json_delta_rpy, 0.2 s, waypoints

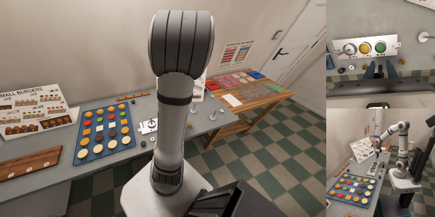R 287 -285 156, 1 0 -100, -40 -92 -1, 32. Base. Head -43 47. Camera -19 96 690, 50 -47 -73, -68 -73 0

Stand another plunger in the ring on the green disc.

{"arm": {"position": {"x": -39.3, "y": -58.2, "z": -1.2}, "rotation": {"roll": -0.4, "pitch": 0.5, "yaw": 0.0}}, "base": {"forward": -0.1, "left": 0.0, "turn_left": 0.0}}
